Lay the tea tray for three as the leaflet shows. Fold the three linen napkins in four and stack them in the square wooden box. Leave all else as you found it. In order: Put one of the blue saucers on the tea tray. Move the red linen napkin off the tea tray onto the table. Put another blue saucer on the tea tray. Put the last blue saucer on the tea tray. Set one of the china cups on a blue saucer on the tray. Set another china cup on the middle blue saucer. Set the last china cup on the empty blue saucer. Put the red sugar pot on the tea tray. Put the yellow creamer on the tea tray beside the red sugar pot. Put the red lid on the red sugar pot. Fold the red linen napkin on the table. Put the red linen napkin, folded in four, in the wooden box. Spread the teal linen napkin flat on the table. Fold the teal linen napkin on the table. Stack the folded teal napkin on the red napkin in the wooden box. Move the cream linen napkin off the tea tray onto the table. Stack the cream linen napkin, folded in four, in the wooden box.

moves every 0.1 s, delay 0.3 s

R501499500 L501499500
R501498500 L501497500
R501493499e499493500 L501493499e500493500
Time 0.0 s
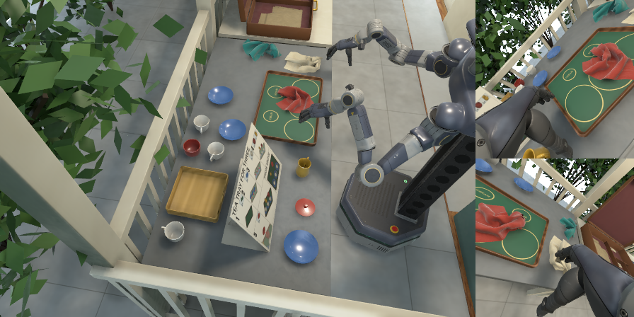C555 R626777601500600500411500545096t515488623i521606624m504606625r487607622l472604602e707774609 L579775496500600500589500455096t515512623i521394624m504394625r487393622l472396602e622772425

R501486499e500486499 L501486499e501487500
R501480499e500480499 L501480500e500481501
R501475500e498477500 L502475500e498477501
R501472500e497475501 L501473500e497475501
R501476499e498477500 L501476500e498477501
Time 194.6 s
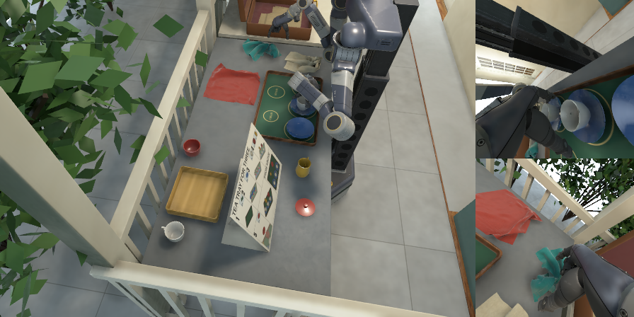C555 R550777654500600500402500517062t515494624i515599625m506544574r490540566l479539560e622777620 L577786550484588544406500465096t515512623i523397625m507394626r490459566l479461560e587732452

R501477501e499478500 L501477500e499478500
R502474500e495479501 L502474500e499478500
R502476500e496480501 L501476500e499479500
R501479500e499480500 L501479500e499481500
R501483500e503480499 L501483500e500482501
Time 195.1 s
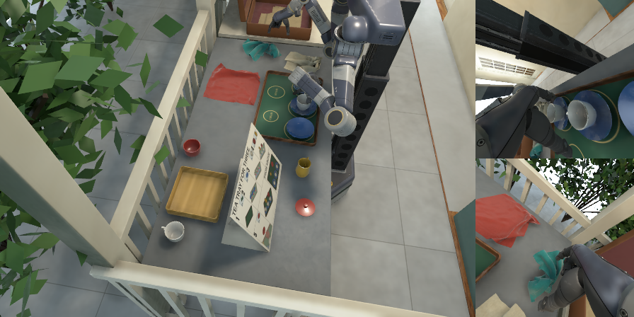C555 R550767654500600500402500517062t515494624i515599625m506544574r490540566l479539560e621769620 L577776550484588544406500465096t515512623i523397625m507394626r490459566l479461560e587723452

R501489500e508482498 L501489500e500485501
Le501493501
hold
R501500501
hold
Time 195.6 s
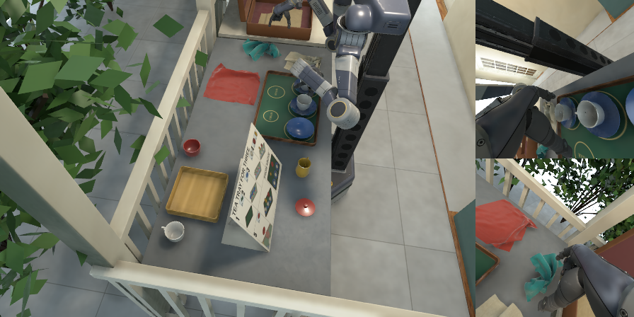C555 R550760654500600500402500517062t515494624i515599625m506544574r490540566l479539560e623760620 L577769550484588544406500465096t515512623i523397625m507394626r490459566l479461560e587714452

hold
L500498499499499500500
L498495498498496499500
L495491496498492498500
L492488494498489498500
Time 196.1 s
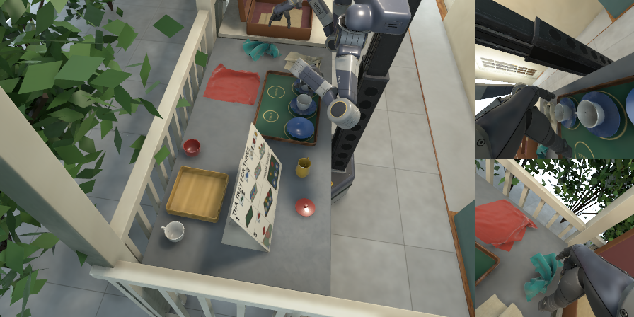C555 R550760654500600500402500517062t515494624i515599625m506544574r490540566l479539560e622760620 L576769550483589543407500464096t515512623i523397625m507394626r490459566l479461560e587714452

L490486492497486497500
L489484491496484496500
L488483491495484496500
L488482491495484497500
L487483491496483497500
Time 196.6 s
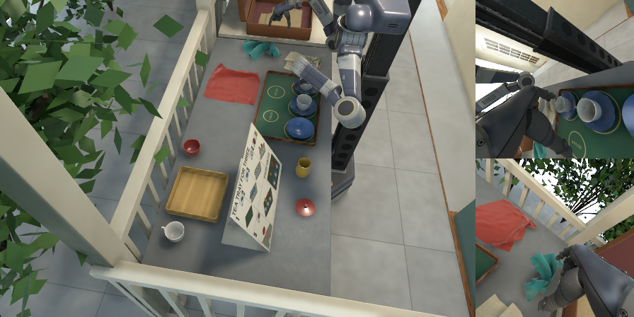C555 R550760654500600500402500517062t515494624i515599625m506544574r490540566l479539560e622760620 L571762546480592534417502444096t515512623i523397625m507394626r490459566l479461560e592710449

L487483491496483497500
L486483490496483496500
L483483490496483496500
L479483489497483497500
L474483489498484497500e496487497
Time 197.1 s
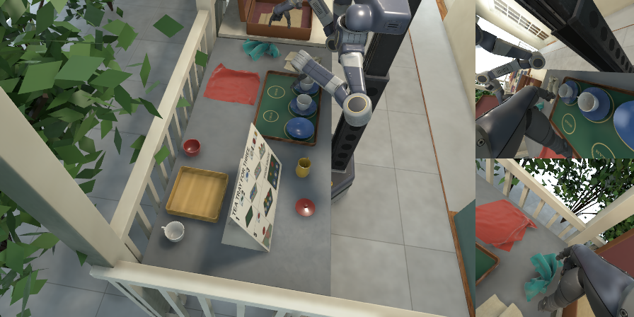C555 R550760654500600500402500517062t515494624i515599625m506544574r490540566l479539560e622760620 L562752539478596518442501419096t515512623i523397625m507394626r490459566l479461560e596705447

L469483488498483496500e491486497
L464483486499483496500e488487499
L462483486499483496500
L462483486499483496500
L463483486499483496500
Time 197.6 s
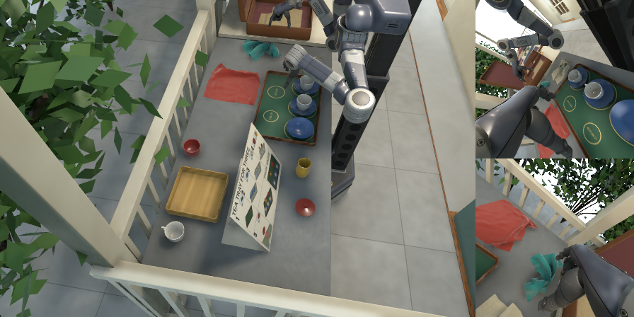C555 R550760654500600500402500517062t515494624i515599625m506544574r490540566l479539560e622760620 L547744533481598508467501405096t515512623i523397625m507394626r490459566l479461560e593698446

L463483486499483496500e485484500
L462483486499484497500e483482501
L461483487499484497500e482485502
L461485489500485497500e478486505
L460488492500487497500e476486505
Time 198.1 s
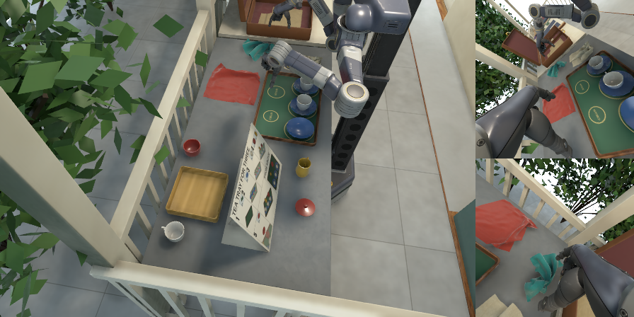C555 R550760654500600500402500517062t515494624i515599625m506544574r490540566l479539560e622760620 L523734524488599500502501400096t515512623i523397625m507394626r490459566l479461560e584690446

L459492495500488497500e473490508
L457494498500490498500e469494511
L456496500500491498500e468496513
L456497501500492498500e468497515
L457497501500492498500e467496518
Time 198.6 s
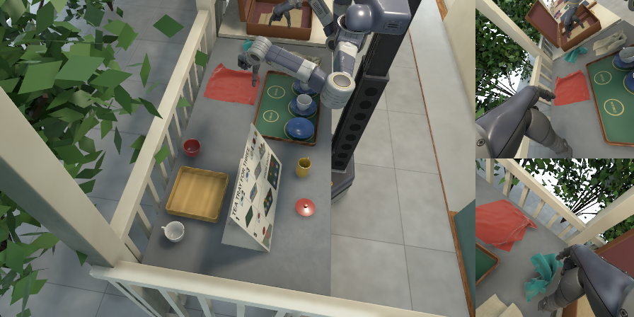C555 R550760654500600500402500517062t515494624i515599625m506544574r490540566l479539560e622760620 L502729521494600499524500403096t515512623i523397625m506394626r490459566l479461560e570684451

L458497501501492498500e469496519
L462497501501493499500
L468497501500495500500
L478497501500496500500
L487498501500497500500
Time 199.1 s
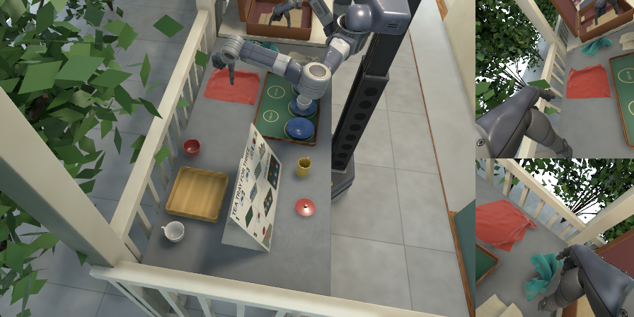C555 R550760654500600500402500517062t515494624i515599625m506544574r490540566l479539560e622760620 L478728522500600500538500407096t515512623i523397625m507394626r490459566l479461560e553682460

L495499500
hold
L501499500
hold
hold
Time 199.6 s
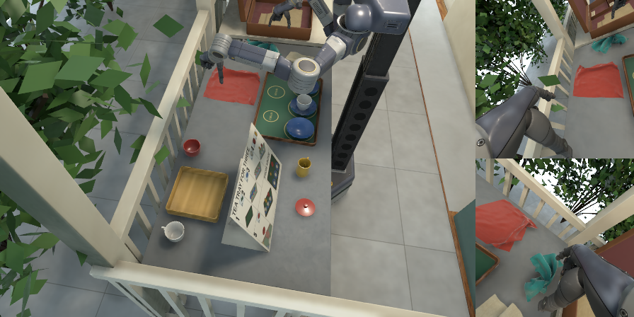C555 R550760654500600500402500517062t515494624i515599625m506544574r490540566l479539560e623760620 L471727522500600500542500409096t515512623i523397625m507394626r490459566l479461560e548683465

B500503500
B500509500
B501516500
B501522500
B502528500
B502533499
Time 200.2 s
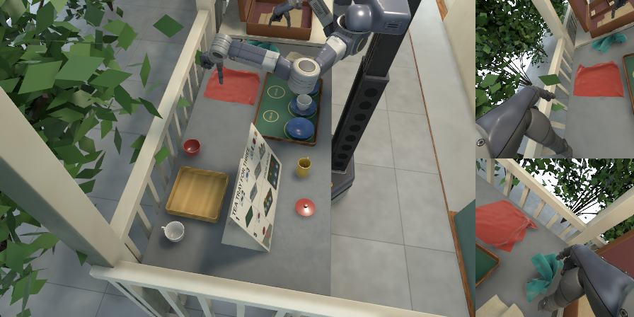C555 R550760651500600499402500517062t515494624i515599625m506544574r490540566l479539560e622760616 L470727520500600499542499409096t515512623i523397625m507394626r490459566l479461560e547683461

L501500499 B502539499
B502544500
B502548500
B503552499
B503556499
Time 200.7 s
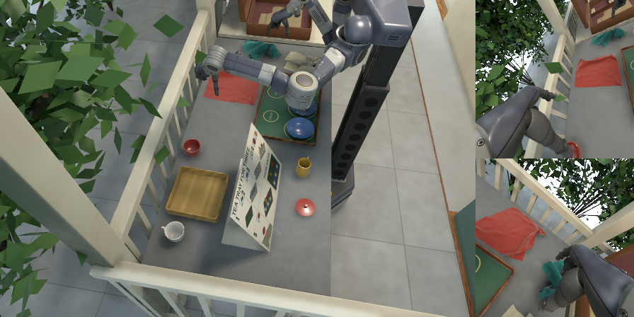C555 R545760629500600499402500518062t515494624i515599625m506544574r490540566l479539560e617760597 L465727498500600499542500409096t515512623i523397625m507394626r490459566l479461560e543683442

B503559500
B503562500
B503564499
B503565499
B503565499
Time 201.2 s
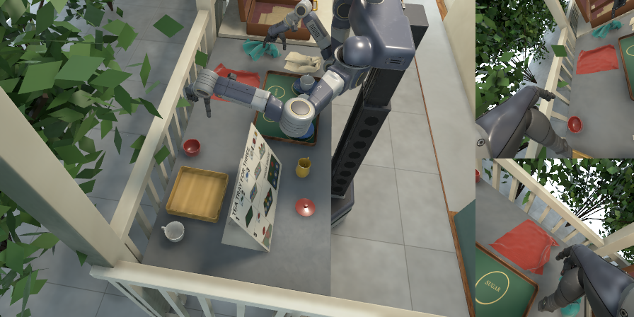C555 R538760598500600500402500518062t515494624i515599625m506544574r490540566l479539560e611760567 L458727466500600500541500409096t515512623i523397625m507394626r490459566l479461560e536683412

B504565500
B504565500
B503564499
B503562499
B503560500
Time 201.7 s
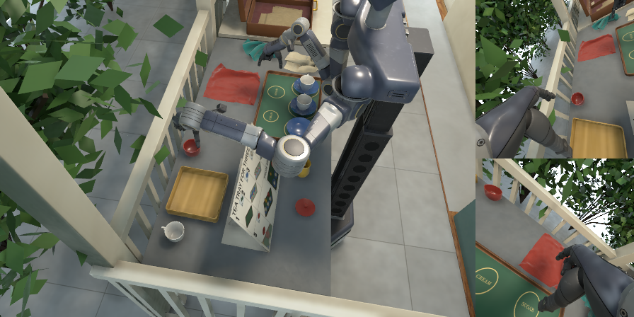C555 R531760566500600500402500518062t515494624i515599625m506544574r490540566l479539560e603760531 L450727435500600500541500409096t515512623i523397625m507394626r490459566l479461560e527683377

B503557500
B503553499
B502549499
B502544499
B502539500
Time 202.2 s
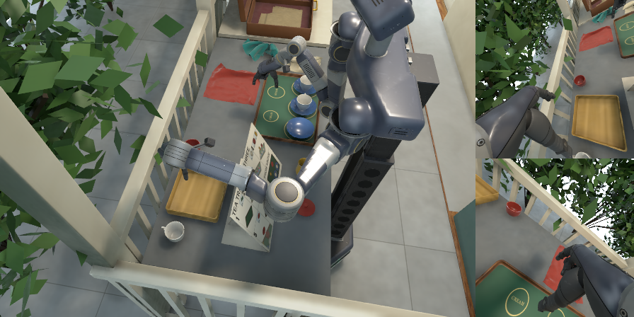C555 R523760532500600500402500518062t515494624i515599625m506544574r490540566l479539560e595760500 L442727401500600500541500409096t515512623i523397625m507394626r490459566l479461560e520683345

B502534500
B501529500
B501523500
B501516500
B501510500
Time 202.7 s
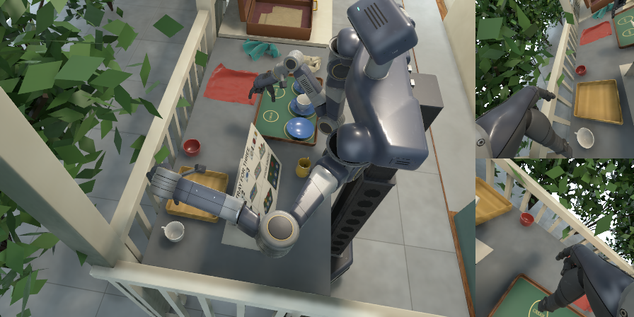C555 R519760513500600500402500518062t515494624i515599625m506544574r490540566l479539560e591760479 L438727382500600500541500409096t515512623i523397625m507394626r490459566l479461560e515682325

hold
hold
hold
hold
hold
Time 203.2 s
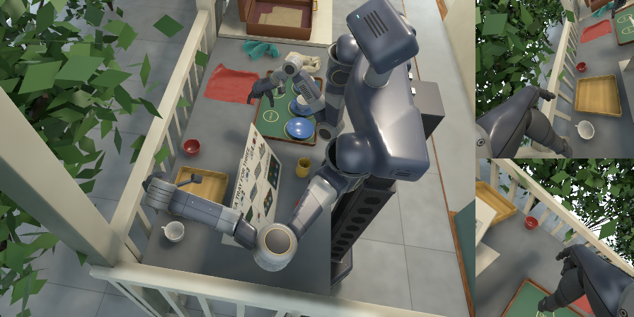C555 R518760510500600500402500518062t515494624i515599625m506544574r490540566l479539560e590760475 L437727379500600500541500409096t515512623i523397625m507394626r490459566l479461560e514682320

hold
hold
hold
hold
L501504501
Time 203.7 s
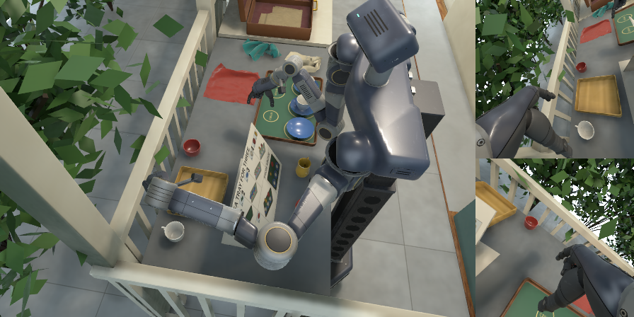C555 R518760509500600500402500518062t515494624i515599625m506544574r490540566l479539560e590760475 L437727378500600500541500409096t515512623i523397625m507394626r490459566l479461560e514683320

L500510501
L499519500
L497527500
L496531501e497516504
L496533501500499500500e496516505
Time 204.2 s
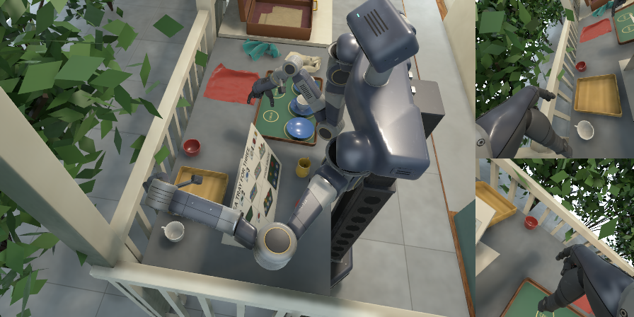C555 R518760510500600500402500518062t515494624i515599625m506544574r490540566l479539560e590760475 L436732379500600500541500409096t515512623i523397625m507394626r490459566l479461560e513686320

L497534501e497517505
L497534501e496516506
L497533501e496517507
L497533501
L497533501
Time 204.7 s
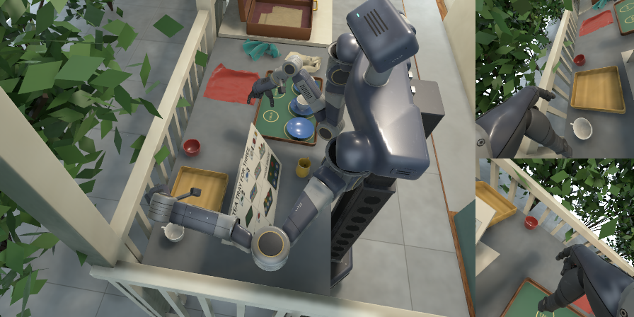C555 R518760510500600500402500518062t515494624i515599625m506544574r490540566l479539560e590760475 L434751379501600500542500409096t515512623i523397625m507394626r490459566l479461560e512695323

L498532501499499501500
L499530501
L500529500e497512508
L500529500
L500529501
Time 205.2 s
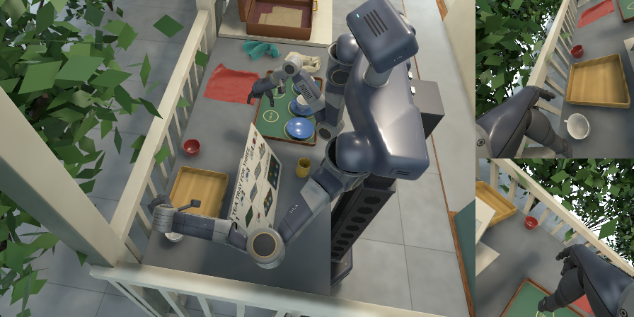C555 R518760510500600500402500518062t515494624i515599625m506544574r490540566l479539560e590760475 L432771379500600499542499409096t515512623i523397625m507394626r490459566l479461560e511705327

L500527501500500500500
L500524500
L500518500
L501511501
L501505501
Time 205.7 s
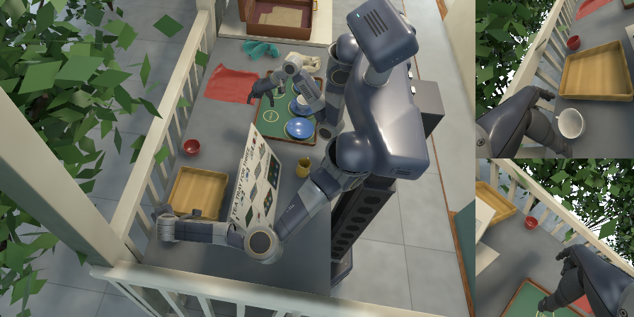C555 R518760510500600500402500518062t515494624i515599625m506544574r490540566l479539560e590760475 L431786379501600500542499409096t515512623i523397625m507394626r490459566l479461560e510713332

L501501500
hold
hold
hold
hold
hold
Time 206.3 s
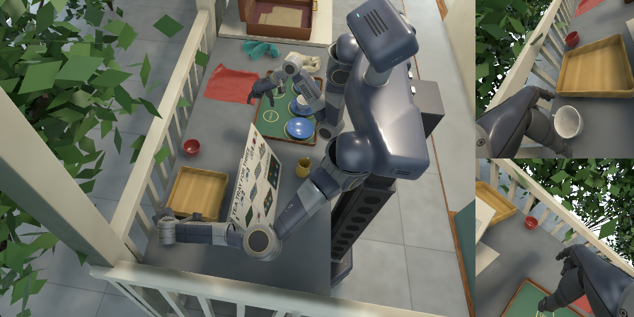C555 R518760510500600500402500518062t515494624i515599625m506544574r490540566l479539560e590760475 L431788379500600499542499409096t515512623i523397625m507394626r490459566l479461560e510715334

L501498501
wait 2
L502499500
L502500500m500501500
L501503501
L501507501t500499500i500499500m499500500
L501513502t500495501i500502500m500502500l500500499
L500517502t500499501i501500500l500499500
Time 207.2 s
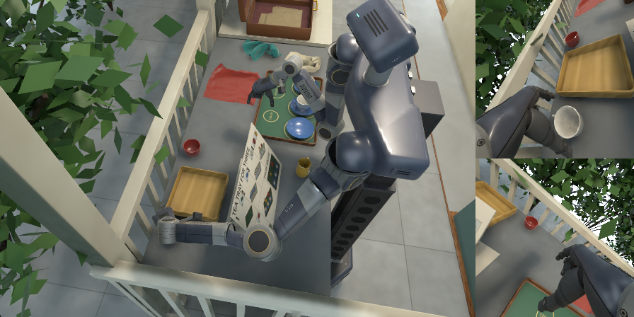C555 R518760510500600500402500518062t515494624i515599625m506544574r490540566l479539560e590760475 L431789379500600499542499409096t515512623i523397625m506394625r490459566l479461560e510715334

L500518502i500499500e495506512
L501518501
L501516501
L502513501l500501500
L502509500
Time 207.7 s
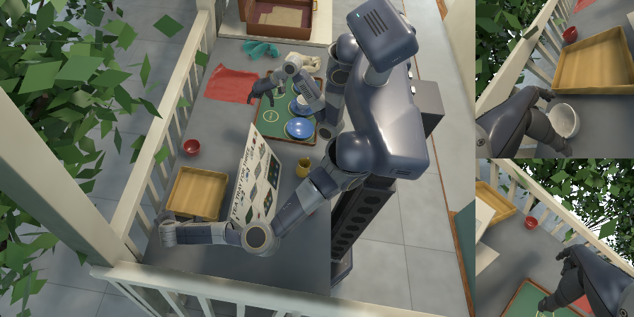C555 R518760510500600500402500518062t515494624i515599625m506544574r490540566l479539560e590760475 L430798380500600499542499409096t515510623i524396625m506396625r490459566l479460560e508719339

L501506500
hold
hold
hold
Lt500490501i500507500m500508500
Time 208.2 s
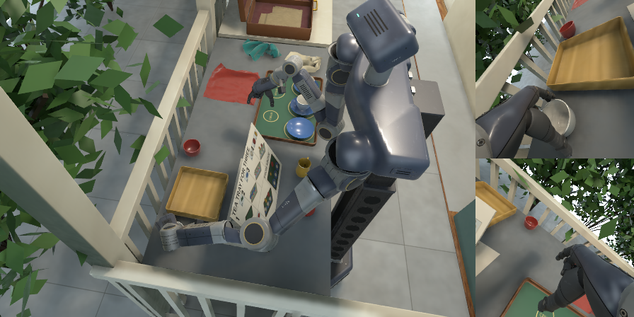C555 R518760510500600500402500518062t515494624i515599625m506544574r490540566l479539560e590760475 L430803380500600500542500409096t515510623i523397625m506396625r490460566l478461560e508722343

Lt500487501i500511500m500512500
Li500511500m500511500
Lt500505501i501510500m500512500
Lt500506499i500501500m500501500
Lt500497500i500503500m500503500r500500499l501499498
Lt501484501i499506500m500505499r500500497l501500497
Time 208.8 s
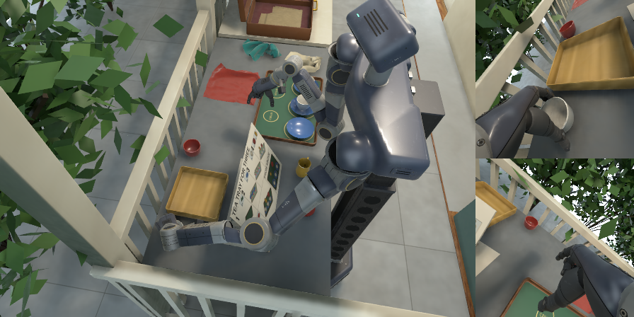C555 R518760510500600500402500518062t515494624i515599625m506544574r490540566l479539560e590760475 L430803380500600499542499409075t515499626i524409626m506409626r490460566l478461560e508721343

Lt501482501i500509500m500508499l501500497
Lt500508499i500499500m500501500r500500502l500500502
Lt499504500i500502500m500503500r500500502l500500502
Lt500495500i500505500m500506499r500500499l500499499
Lt501484501i500508500m500508499
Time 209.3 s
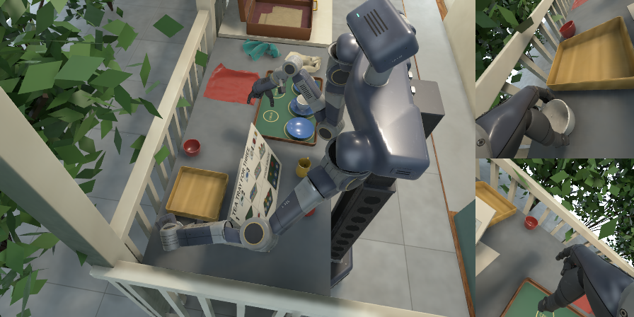C555 R518760510500600500402500518062t515494624i515599625m506544574r490540566l479539560e590760475 L430803380500600499542499409066t515495626i524413626m506413625r490460563l479461557e508722343

Lr500500497
Lt500488500i499508500m500509499r500500497l501500498
Lt500488500l501499498
Lr500500497l500500498
Lr500500497l500500498
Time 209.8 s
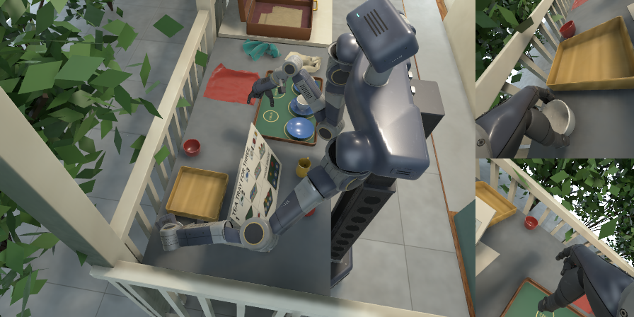C555 R518760510500600500402500518062t515494624i515599625m506544574r490540566l479539560e590760475 L430803380500600500542499409066t515496626i524416626m506415625r490460561l479460556e508722343

hold
L501496500r500499497l500499498
L501493501
L501489501
L502486501r499499499l500499499
L502483500
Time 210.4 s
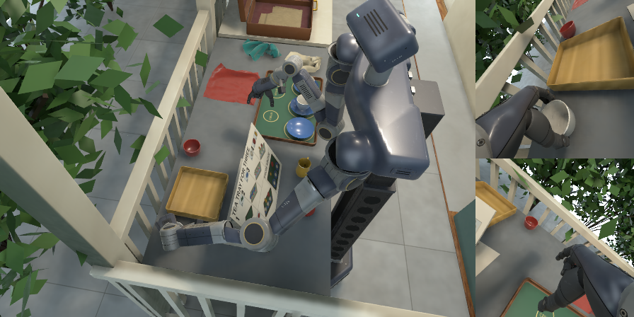C555 R518760510500600500402500518062t515494624i515599625m506544574r490540566l479539560e590760475 L430801380500600500542499409066t515497625i524416626m506416625r490459557l478459552e508721342

L501480500
L501478501t499487500r500498499e499488491
L502474500e500485488
L502469500e501484487
L502465500e501483488
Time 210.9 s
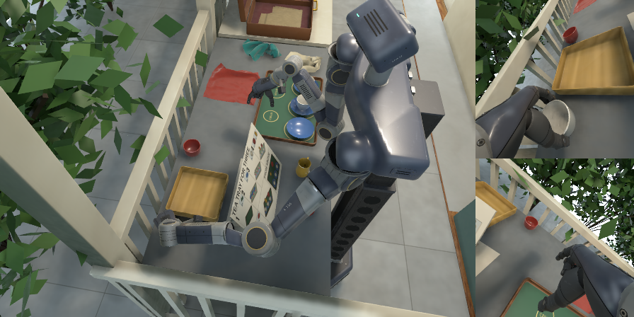C555 R518760510500600500402500518062t515494624i515599625m506544574r490540566l479539560e590760475 L430793380500600499542499409065t515497625i524416626m506416625r490458556l478458551e509717336

L502462501e501482489
L503462501e500481490
L503462501e500481491
L503462501e500481492
L504462500t501487501e501481492
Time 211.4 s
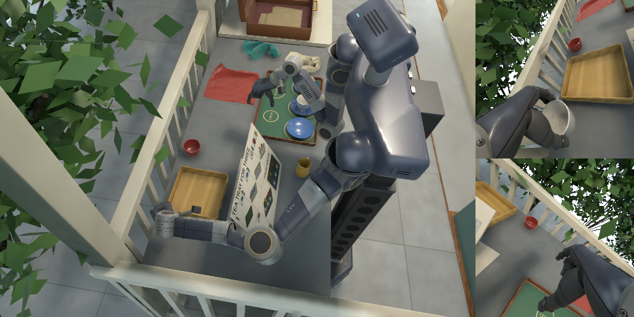C555 R518760510500600500402500518062t515494624i515599625m506544574r490540566l479539560e590760475 L431774380500600499542499409065t514497625i524416626m506416625r490457556l478458551e510707329

L506462500e502482492
L508462500e504480491
L510463500e505480491
L511463499e507482491
L512463499e506481492
